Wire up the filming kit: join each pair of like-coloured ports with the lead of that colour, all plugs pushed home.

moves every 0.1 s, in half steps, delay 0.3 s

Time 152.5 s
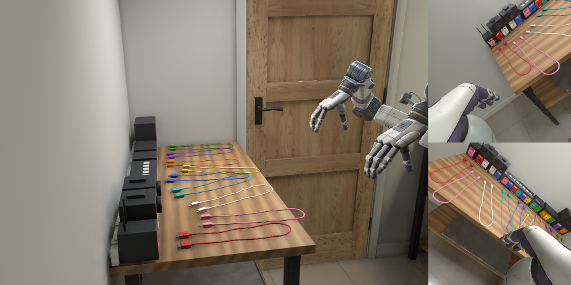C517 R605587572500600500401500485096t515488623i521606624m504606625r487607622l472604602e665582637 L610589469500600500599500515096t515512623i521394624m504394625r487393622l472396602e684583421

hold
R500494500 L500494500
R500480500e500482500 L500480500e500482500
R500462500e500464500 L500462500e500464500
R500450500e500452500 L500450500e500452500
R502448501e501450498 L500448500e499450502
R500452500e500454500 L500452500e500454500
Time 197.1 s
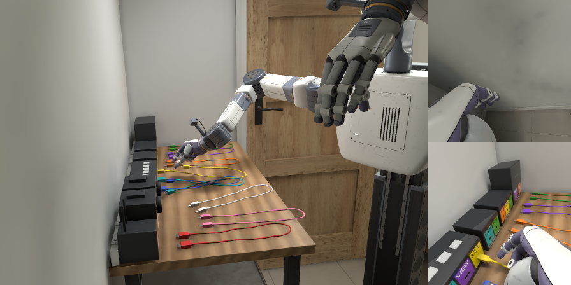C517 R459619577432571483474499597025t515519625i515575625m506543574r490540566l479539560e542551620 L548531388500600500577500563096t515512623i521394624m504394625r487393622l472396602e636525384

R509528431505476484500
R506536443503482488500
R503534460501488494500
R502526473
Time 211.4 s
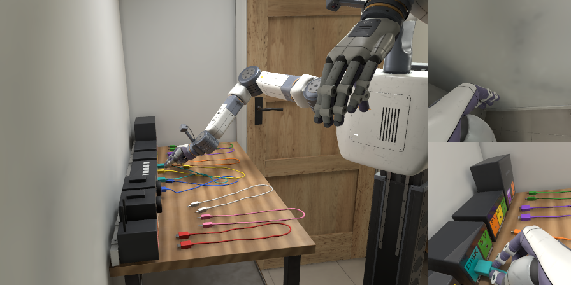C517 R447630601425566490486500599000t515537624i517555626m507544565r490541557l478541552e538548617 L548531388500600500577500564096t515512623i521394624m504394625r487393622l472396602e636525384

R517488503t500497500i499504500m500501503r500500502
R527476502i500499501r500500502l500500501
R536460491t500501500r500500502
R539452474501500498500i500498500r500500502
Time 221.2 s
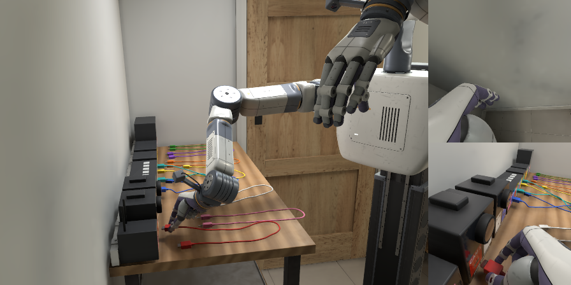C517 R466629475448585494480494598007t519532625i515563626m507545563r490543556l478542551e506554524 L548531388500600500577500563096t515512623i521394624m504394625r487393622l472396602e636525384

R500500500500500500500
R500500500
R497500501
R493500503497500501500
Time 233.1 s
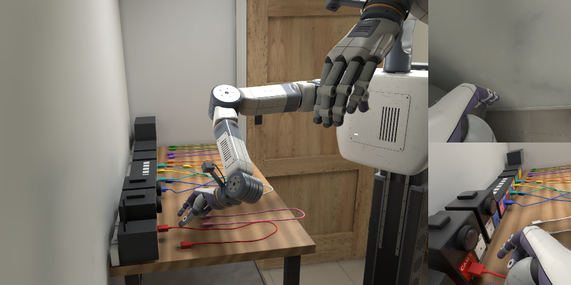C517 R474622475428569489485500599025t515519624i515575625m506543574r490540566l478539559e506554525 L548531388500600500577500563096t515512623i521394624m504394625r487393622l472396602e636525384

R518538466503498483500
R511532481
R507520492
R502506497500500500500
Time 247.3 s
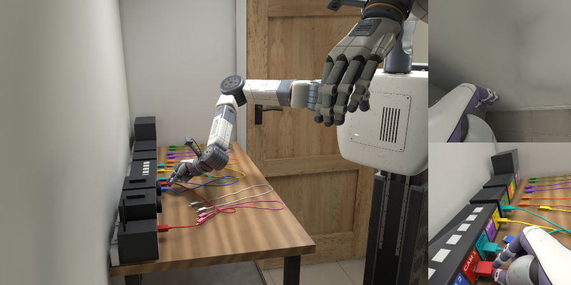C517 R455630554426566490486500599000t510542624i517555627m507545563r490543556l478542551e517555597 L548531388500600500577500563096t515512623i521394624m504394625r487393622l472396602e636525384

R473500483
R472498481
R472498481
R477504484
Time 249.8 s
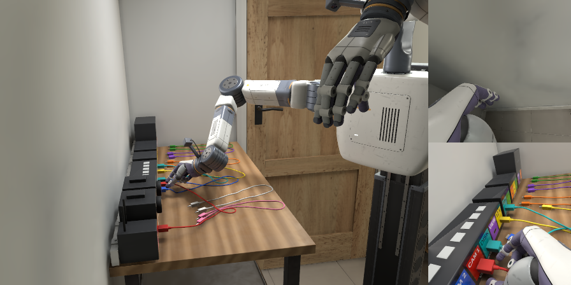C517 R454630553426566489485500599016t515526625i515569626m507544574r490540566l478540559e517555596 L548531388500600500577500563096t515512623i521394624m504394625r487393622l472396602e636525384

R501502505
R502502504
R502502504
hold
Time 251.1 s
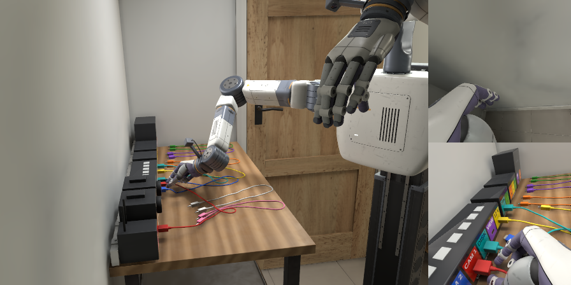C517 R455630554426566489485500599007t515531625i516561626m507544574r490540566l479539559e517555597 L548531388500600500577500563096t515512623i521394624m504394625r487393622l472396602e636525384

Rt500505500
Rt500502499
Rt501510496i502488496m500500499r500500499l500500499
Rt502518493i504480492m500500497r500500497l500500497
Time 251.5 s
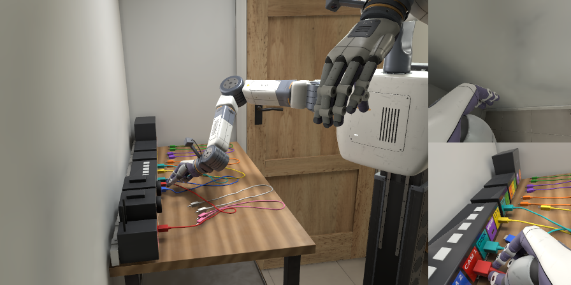C517 R455630554426566489485500599000t515536625i516554626m507544574r490540566l479539559e518555597 L548531388500600500577500563096t515512623i521394624m504394625r487393622l472396602e636525384

R498500499t502523491i504476489l501500497
R498500499m500500497r500500497
Rm500500497r500500497l501501498
R496500500m500500497l500500498
Rm500500497r500500497l500500498
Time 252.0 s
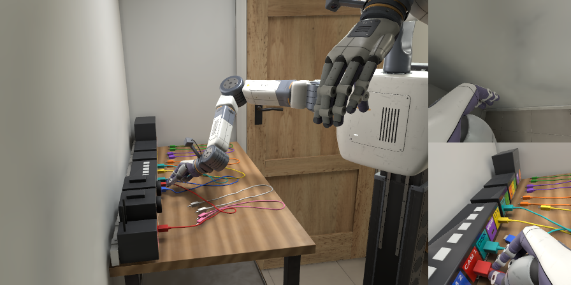C517 R455630554426566489485500599000t515537624i517552626m507544571r490540563l479539557e518555597 L548531388500600500577500563096t515512623i521394624m504394625r487393622l472396602e636525384

R493500496m500500497r500501497l500500498
R492498493
R489496491m500500497r500501498l500501498
R482496491
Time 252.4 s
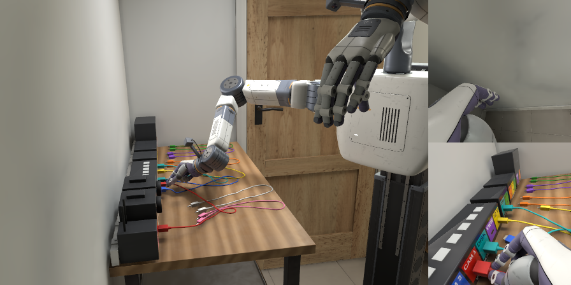C517 R455630554426566489486500599000t516537624i517552626m507544567r490540560l479539554e518555597 L548531388500600500577500563096t515512623i521394624m504394625r487393622l472396602e636525384

Rm500501497r500501498l500501498
R482498491
hold
Rr500501499l500501499
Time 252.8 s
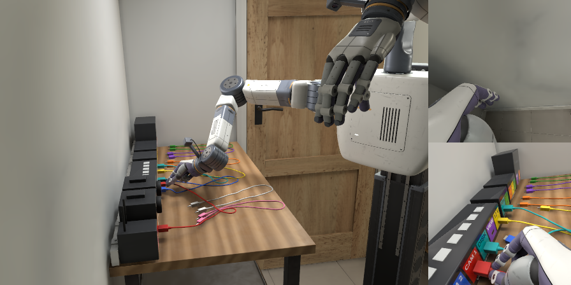C517 R455630554426567490486500599000t515537624i517552626m507544564r490541558l478540552e517555596 L548531388500600500577500563096t515512623i521394624m504394625r487393622l472396602e636525384

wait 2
R477502491
R473504491
R468506490
R466506491
R462504489
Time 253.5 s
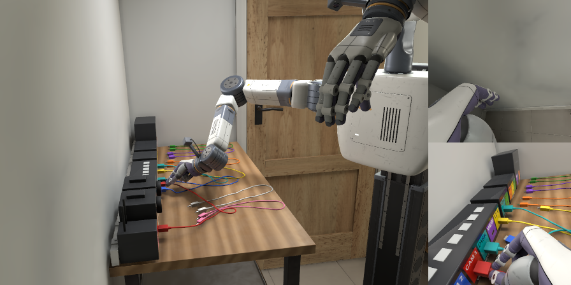C517 R454630554426567490486500599000t515537624i517552626m507545563r490542556l478542550e517555596 L549531388500600500577500563096t515512623i521394624m504394625r487393622l472396602e636525384

R461502488
R458504489
R460506490
R471504490
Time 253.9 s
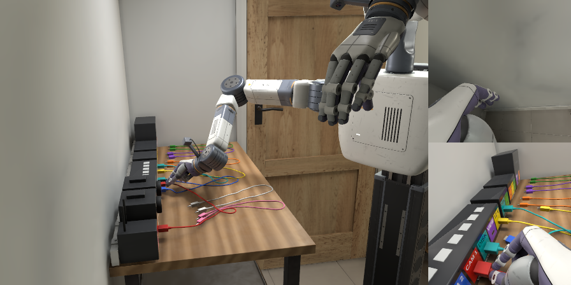C517 R454630554426567490487500599000t515537624i517552626m507545563r490542556l478542550e517555595 L549531388499600500577500563096t515512623i521394624m504394625r487393622l472396602e636525384

R484504492
R486504492
R485502493
hold
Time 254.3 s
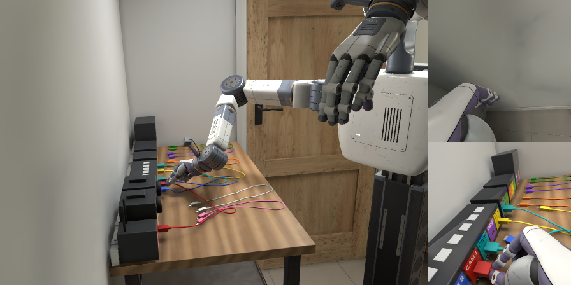C517 R454630554426567490487500599000t515537624i517552626m507545563r490542556l478542550e517555595 L549531388500600500577500563096t515512623i521394624m504394625r487393622l472396602e636525384

hold
hold
R491502495t502519493i503481492m500500501r499501501l500500501
R498502499t501506497i501496497m500499505r500499504
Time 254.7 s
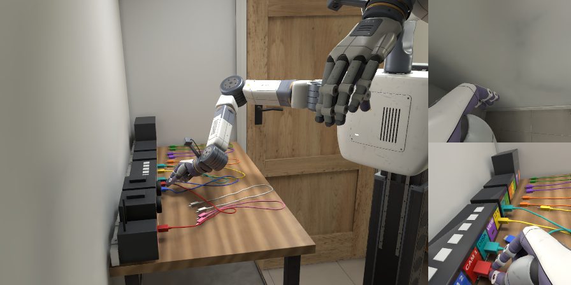C517 R455630554426566490486500599000t515537624i517552626m507545563r490542556l478542550e517556596 L548531388500600500577500563096t515512623i521394624m504394625r487393622l472396602e636525384

R500502500t500491500i498513500m500499509r500498508l501497505
R501502498t500486500i498519500m500501508r500499505l501497508
R503500499t500484500i498520500m500500503r500500503
R509498501t500491500i499510500m499500502r500500502
R517490503t500497500
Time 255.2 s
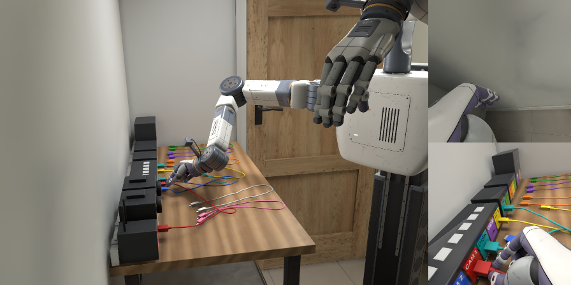C517 R454630554426566489485500599001t515534624i516557625m507544569r490541561l478540554e517556597 L547531388500600500577500564096t515512623i521394624m504394625r487393622l472396602e636525384

R524480503i500499500m500500502r500500502
R533464499500498500500t500501500m500500502r500500502
R541454490501492498500
R549458464502482497500
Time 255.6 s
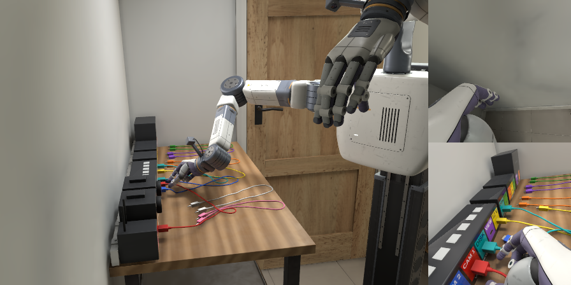C517 R457629554426566489485500599021t515522624i515572625m506544572r490541564l478539559e518556598 L548531388500600500577500563096t515512623i521394624m504394625r487393622l472396602e636525384

R553472439504474493500
R554486423505468491500
R549494420505466491500
R544498424505464491500
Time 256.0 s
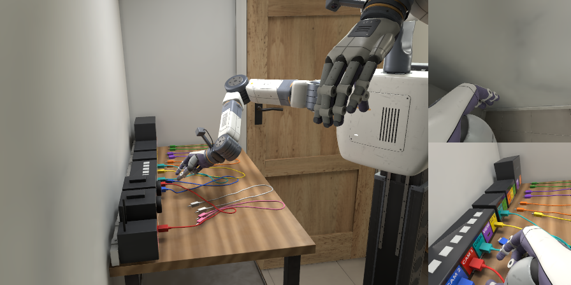C517 R466621549428567483477500597020t515523624i515571625m506544574r490541566l478539559e522555603 L548531388500600500577500563096t515512623i521394624m504394625r487393622l472396602e636525384

R541498429506464490500
R541500429506464490500
R543502425503464490500
R544510424503466490500
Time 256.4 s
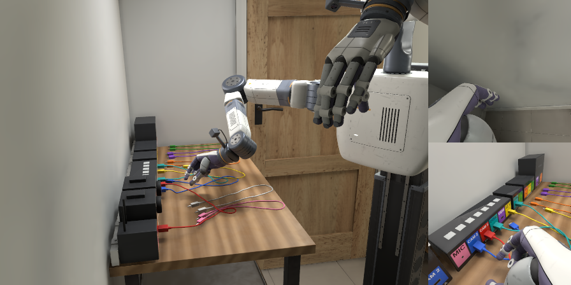C517 R476620533438572470455498589020t515523624i515571625m506544574r490541566l478539559e520555600 L547531387500600500577500563096t515512623i521394624m504394625r487393622l472396602e636525384

R544520424503468490500
R539530432504472493500
R528534449503480495500
R519534465
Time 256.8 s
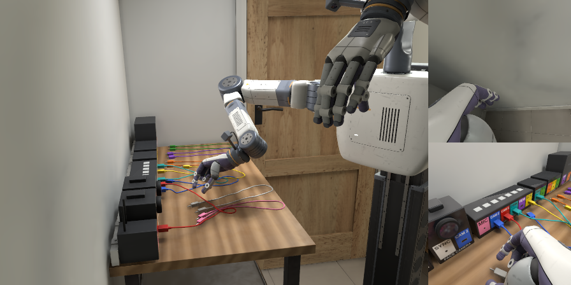C517 R485621518452578459434499575020t515523624i515571625m506544574r490541566l478539559e516555594 L548531388500600500577500563096t515512623i521394624m504394625r487393622l472396602e636525384

R512526477499496497500
R507514488
hold
hold
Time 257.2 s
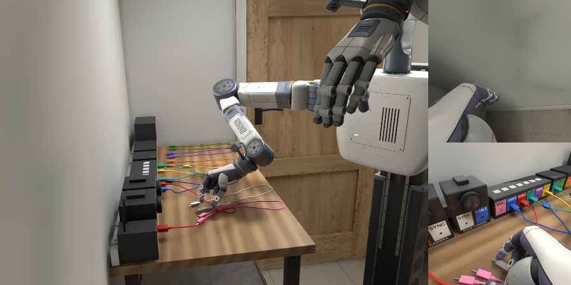C517 R491628507460580455426500567020t515523624i515571625m506544574r490541566l478539559e510557582 L547531388500600500577500563096t515512623i521394624m504394625r487393622l472396602e636525384

hold
R489500496t500504500i500495500
R480502490500502500500
R478512489502504501500t500504500i500495500
R484524492502504501500t500504500i500496500e491506476
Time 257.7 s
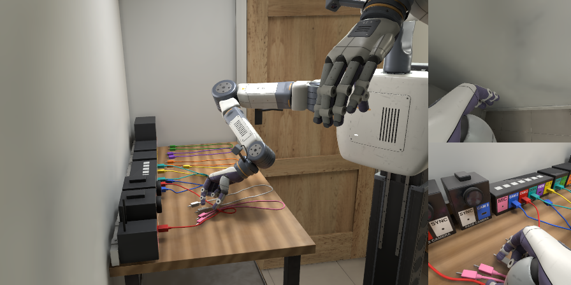C517 R492629507460580455425500567020t515523624i515571625m506544574r490541566l478539559e509557582 L548531388500600500577500563096t515512623i521394624m504394625r487393622l472396602e636525384

R491528495t500505499i501493499e492504479
R498524499500502500500t501521494i503478493m500500498r500500498l500501498
R502516501t500506499i501493498m500499500r500499500l501500500
R499512502t500496501i499506501m500500501
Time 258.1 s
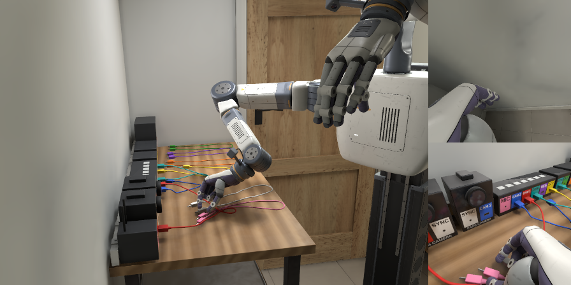C517 R488632505459580456427500568012t515528624i515565626m506544574r490541566l478539559e508558578 L548531388500600500577500563096t515512623i521394624m504394625r487393622l472396602e636525384

Rt499489503i498513503l500500501
R500508500t497487503i498512503r500500501l500500501
Rt496490503i499504501
Rt497494501i500499500
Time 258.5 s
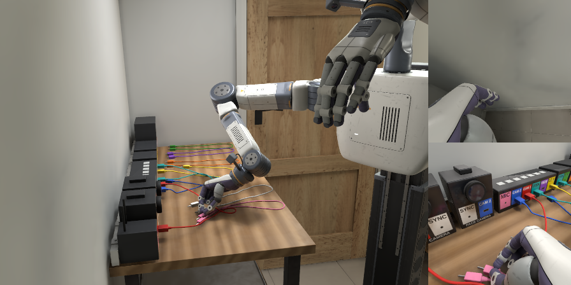C517 R488634505458580456428500569000t517538622i517556623m506543574r490540565l479539559e507559577 L548531388500600500577500563096t515512623i521394624m504394625r487393622l472396602e636525384

Rt498497501
R500502500t499507500i501494500
R501506498i500495500
R500508500t499509499i500495500
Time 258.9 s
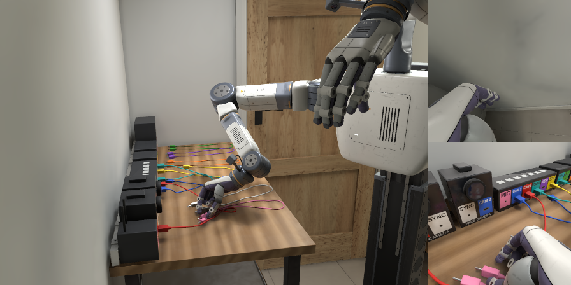C517 R488635505458580457427500569013t515527625i515565626m506544575r490540566l479539560e507559577 L547531387500600500577500563096t515512623i521394624m504394625r487393622l472396602e636525384

R497508501t499510499i500494500
Rt499504499i501495500
Ri501494500
Rt499510497i501493498m500500499r500500499
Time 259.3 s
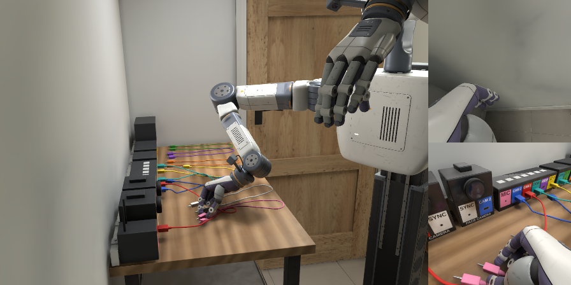C517 R488635504459580456427500569007t516530626i516560626m506544575r490540566l479539560e507559576 L548531388500600500577500563096t515512623i521394624m504394625r487393622l472396602e636525384

Rt499518495i502487495m500500497r500500497l500500498
Rt500526491i503481491l501500497
Rm500500497r500500497
Rm500500497r500500497l501501497
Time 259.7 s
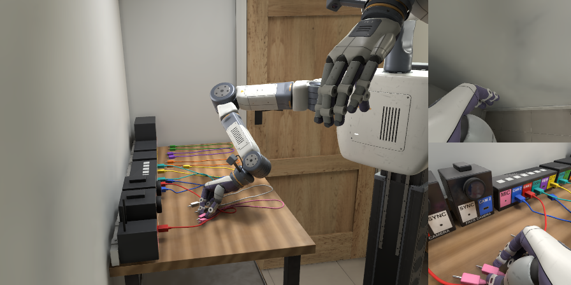C517 R488635505459580456427500569004t517531625i516556626m506544574r490540566l479539560e507559577 L548531388500600500577500563096t515512623i521394624m504394625r487393622l472396602e636525384

Rm500500497r500500497
R497496501m500500497r500500497l500500498
R498480499m500500497r500500497l500500498
R498458492500506500500
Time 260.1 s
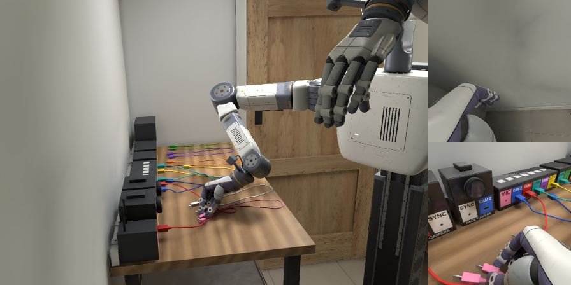C517 R488635504459580456427500569001t517533625i516555625m506544571r490540562l479539556e507559576 L548531388500600500577500563096t515512623i521394624m504394625r487393622l472396602e636525384

R498438480500514500500m500500497r500501497l500501498
R494438456500524500500
R487452429502534501500
R482474410502538501500m500500497r499501499l500501499e475500363
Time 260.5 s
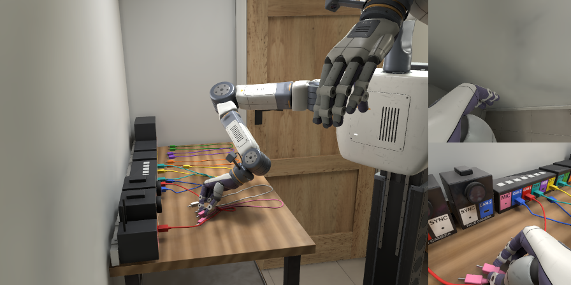C517 R487632504458580457428500570001t516534625i516556626m506544567r491540559l479540554e507558577 L547531388500600500577500563096t515512623i521394624m504394625r487393622l472396602e636525384

R479492403500540500500e484490352
R480500406500540500500e497478351
R481500407500540500500m500501499r500502499l500501499e508480355
R480504406500538500500e520488363
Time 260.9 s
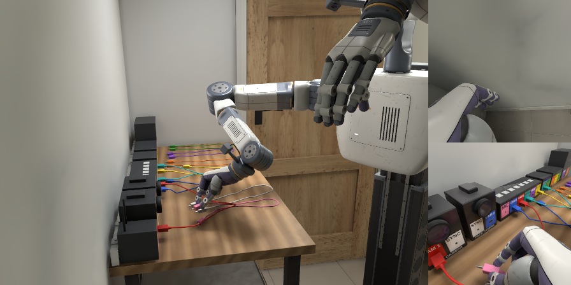C517 R485622492450580467445500583001t516534625i516556626m506544565r490541557l479541552e503556559 L548531388500600500577500563096t515512623i521394624m504394625r487393622l472396602e636525384

R472508404500536500500e531504371
R465518416500528500500e533522396
R462528442500518500500e527532428
R464528467499510502500e521524454
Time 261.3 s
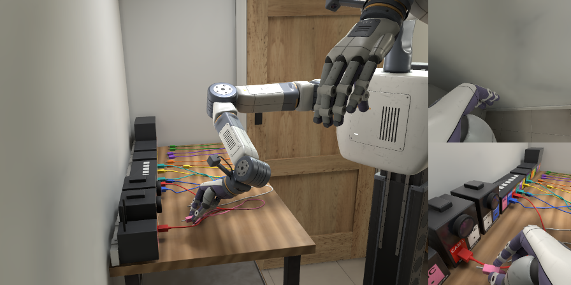C517 R481622474443580482470500595001t515535625i516557626m506545562r490543556l478542551e504553530 L548531388500600500577500563096t515512623i521394624m504394625r487393622l472396602e636525384

R472524485e512520477
R483514494e505512491
hold
R498500499
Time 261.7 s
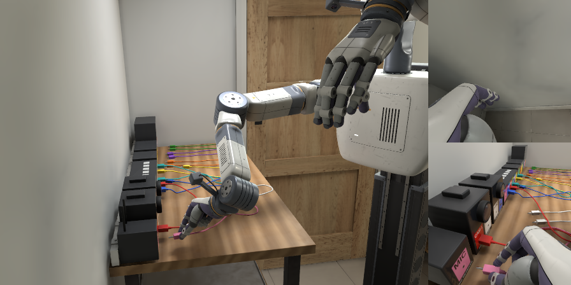C517 R474627460441580491485499599001t515535625i516557626m506545562r490543556l478542551e510558513 L547531387500600500577500563096t515512623i521394624m504394625r487393622l472396602e636525384

hold
hold
R489500498499510502500
R481500496499518502500t504522492
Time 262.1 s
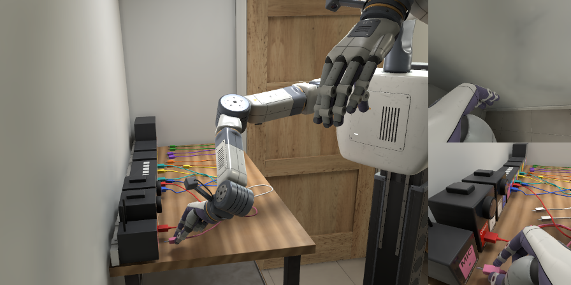C517 R471629460440580491485500599001t515535625i516557626m506545562r490543556l478542551e511559511 L548531388500600500577500563096t515512623i521394624m504394625r487393622l472396602e636525384

R483502494499514502500
R489502496
R494498499
R497496498
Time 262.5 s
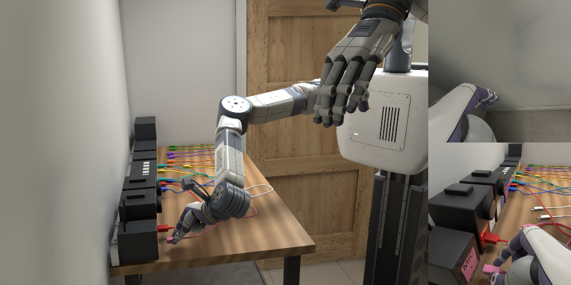C517 R469629460439579494491500600001t515535625i516557626m506545562r490543556l478542551e512560509 L548531388500600500577500563096t515512623i521394624m504394625r487393622l472396602e636525384

R498500499
R497504501
R497504501
R496498500
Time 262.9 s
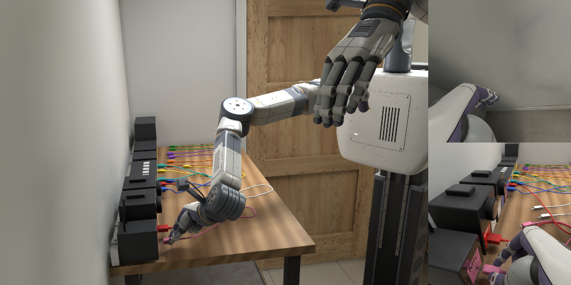C517 R468629459439579496493500600001t515535625i516557626m506545562r490543556l478542551e513561508 L548531388500600500577500563096t515512623i521394624m504394625r487393622l472396602e636525384

R493498500
R493500500
R493502500
R496502500
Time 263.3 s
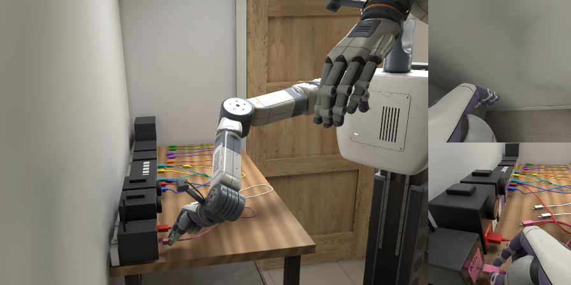C517 R467629459439579496493500600001t515535625i516557626m506545562r490543556l478542551e513561508 L548531388500600500577500563096t515512623i521394624m504394625r487393622l472396602e636525384

hold
hold
R493502500t505526490i504477490
R489502498t506530487i505473487
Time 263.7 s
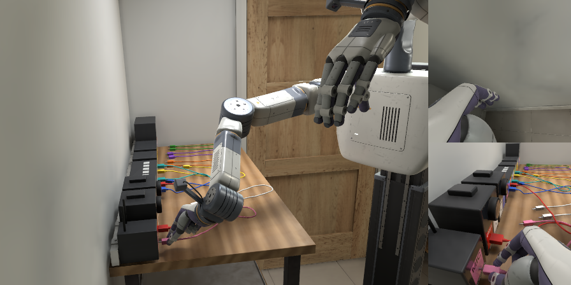C517 R467629459439579496493500600001t515535625i516557626m506545562r490543556l478542551e513561508 L548531388500600500577500563096t515512623i521394624m504394625r487393622l472396602e636525384

R487502499t506531487i505472486
R485504498
R484504500
R482504499
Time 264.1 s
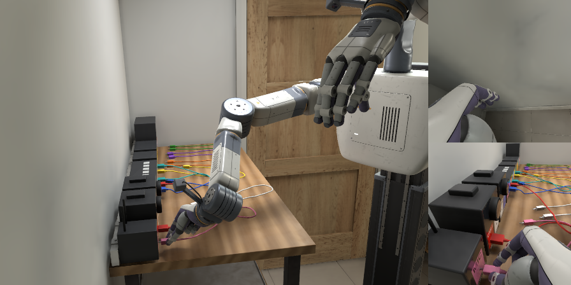C517 R466629459439579496493500600001t514535625i516557626m506545562r490543556l478542551e513561508 L548531388500600500577500563096t515512623i521394624m504394625r487393622l472396602e636525384

R481504500
R481504500
R483504501
R481504500t508530487
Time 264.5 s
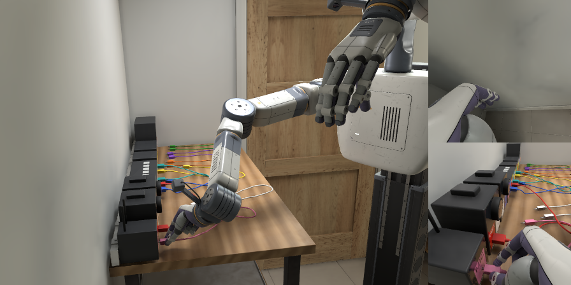C517 R465629458439579496493500600001t514536625i516557626m506545562r490543556l478542551e514562507 L548531388500600500577500563096t515512623i521394624m504394625r487393622l472396602e636525384

hold
hold
R487506502
R492506502
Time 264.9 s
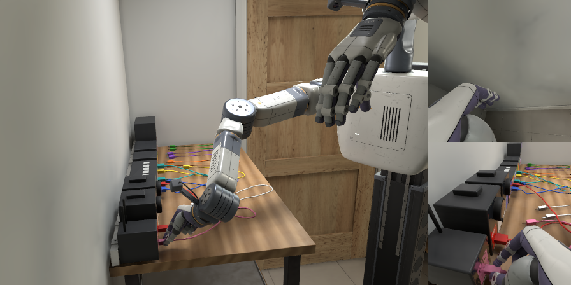C517 R464629458439579496493500600001t514536625i516557626m506545562r490543556l478542551e514562507 L548531388500600500577500563096t515512623i521394624m504394625r487393622l472396602e636525384

hold
hold
R490504501
hold
